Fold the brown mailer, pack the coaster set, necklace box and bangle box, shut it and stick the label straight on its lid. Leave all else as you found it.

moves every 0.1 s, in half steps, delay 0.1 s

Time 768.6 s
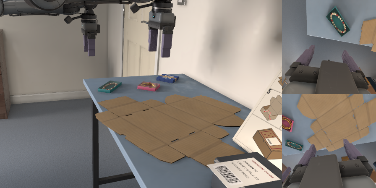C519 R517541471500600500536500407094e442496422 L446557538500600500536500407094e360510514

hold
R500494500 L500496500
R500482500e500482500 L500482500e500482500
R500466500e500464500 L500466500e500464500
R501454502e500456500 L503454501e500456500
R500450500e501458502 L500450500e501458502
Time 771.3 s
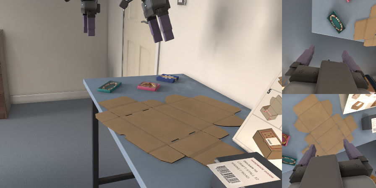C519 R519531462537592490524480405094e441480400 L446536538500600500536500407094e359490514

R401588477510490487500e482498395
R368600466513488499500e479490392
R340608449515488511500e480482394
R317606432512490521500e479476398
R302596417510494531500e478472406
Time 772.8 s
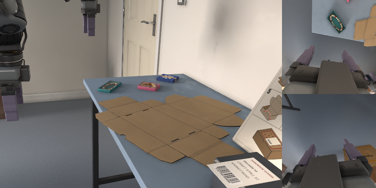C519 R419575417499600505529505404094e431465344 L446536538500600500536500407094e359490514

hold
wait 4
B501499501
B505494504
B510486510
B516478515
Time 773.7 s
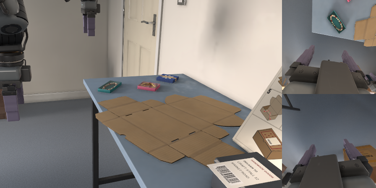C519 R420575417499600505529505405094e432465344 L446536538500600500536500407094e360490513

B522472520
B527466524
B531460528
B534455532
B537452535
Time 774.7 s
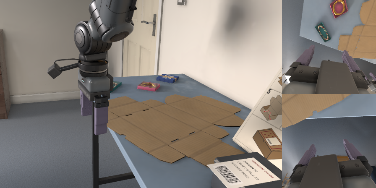C519 R478575403498600505550505413094e506465335 L477536527500600500556500417094e398490484

B538451535
B535455532
B532460529
B528464526
B523470522
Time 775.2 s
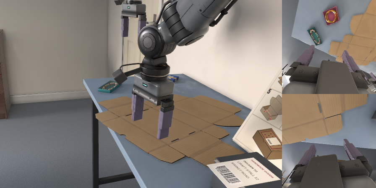C519 R512575401497600504561505421094e548465338 L495536524500600500566500425094e422490471

B518477517
B513484512
B507491506
hold
hold
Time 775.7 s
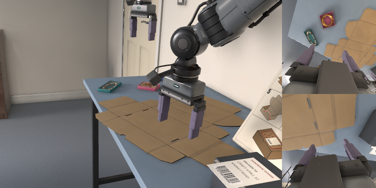C519 R528575402497600504565505424094e567465341 L503536524500600500571500429094e433490467

hold
hold
hold
hold
hold
L504500500
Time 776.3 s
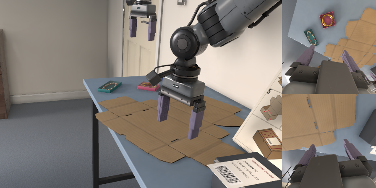C519 R527575402497600504565505424094e567465341 L503536524500600500570500429094e433490467

L516500502504500499500
L531500503509502496500
L546502503513504495500
L562504504517506493500
L577504498520506490500
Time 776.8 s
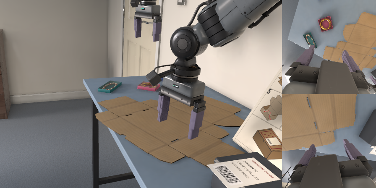C519 R527575402497600504565505424094e567465341 L509537524502600506569503428094e434489470

L585506488518506486500
L589512476517508483500e515494537
L587518466514510482500e512490547
L580528451508512482500e512488551
L566538440502514482500e513486551
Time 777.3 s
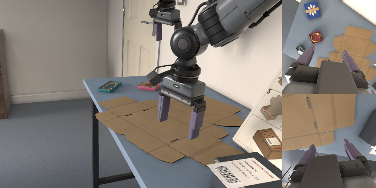C519 R527575402497600504565505424094e567465341 L532539520515596522565507424094e437488482

L545548433494512485500e509484550
L517558433487510490500e506482549
L492566435484508498500e506482549
L467570442483506505500e506480547
L445572453480502510500e503478546
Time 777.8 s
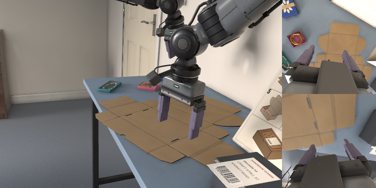C519 R527575402497600504565505424094e567465341 L541554503527595515558497418094e440483496

L429568468478496515500e503478542
L419558480482494520500e503480535
L420546488485494521500e502482532
L428538496488492520500e501486525
L441528502491492516500e501488519
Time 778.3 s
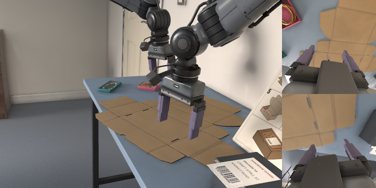C519 R527575402497600504565505424094e567465341 L523571495513599500561492421094e441477507

L458516502494494511500e503490514
L477508501497498508500
L492502501
hold
L500500500
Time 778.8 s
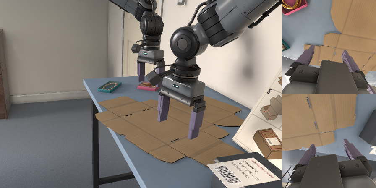C519 R527575402497600504565505424094e567465341 L513575495503600496565495424094e441475510

hold
R500508500500500500466 L502508499500500500466
R500528500 L500530500
R500546500 L499548498500498500500
R498552501 L497550499
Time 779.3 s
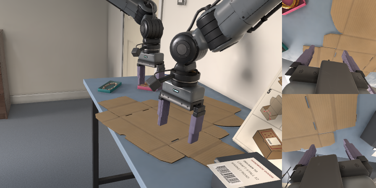C519 R527579402497600504565505424093e566466342 L513579495503600496565495424094e442476509

R501544502 L500542500
R501526502 L500528500
R500512500 L501512497
L500504500
hold
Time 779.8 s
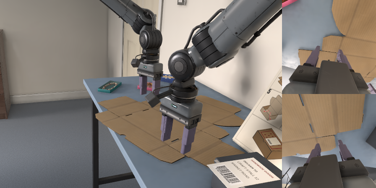C519 R527588402497600504565505424060e563470345 L513588495503600496565495425060e446477506

hold
hold
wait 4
R498516501 L498516501
R498530501 L498530501
R497528499 L499528498
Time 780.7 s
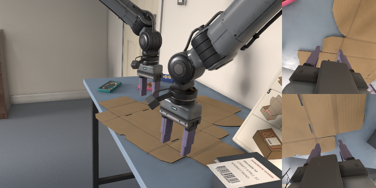C519 R527590402497600504565505424060e562471346 L512590495503600496566495425060e446477505

R500520500 L501520497
R502516499 L500516500
R501514502 L500514500
R500510500 L500508500
hold
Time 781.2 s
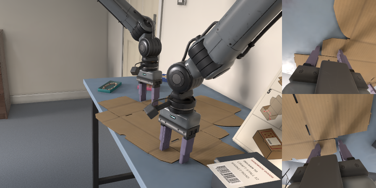C519 R527595402497600504565505424060e560473348 L512595495503600496566495425060e449478502

hold
R500502506 L500502494
R500500511e506502510 L500500489
R502500516 L498500484497500499500
R499500520 L495500487
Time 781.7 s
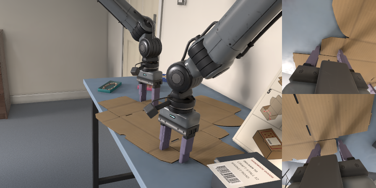C519 R527595404497600504565504424060e560474349 L513595493503600497566495425060e449479502

R484500519501498502500 L478500500
R470500522501496502500 L462500513500496500500e467496519
R464500529503496501500 L454500520
R467500530503494501500 L457500521499496498500
R485500527503492501500 L469500519497492499500
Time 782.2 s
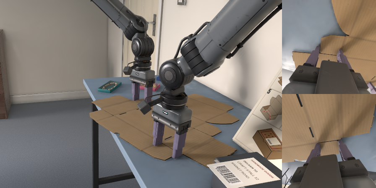C519 R522595409497600503567505426060e559476352 L505595496503600497567495426060e443478505

R502500527501492502500 L481500516498490501500
R507500519 L493500509
hold
R499500503502498499500
hold
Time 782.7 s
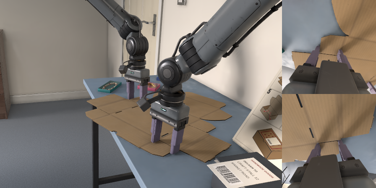C519 R522595413496600503570505429060e558478356 L501595499504600496570495429060e438478507

L502500499
R499496503
R500482496 L500500506
R505468496 L500500511
R531470518 L502502516
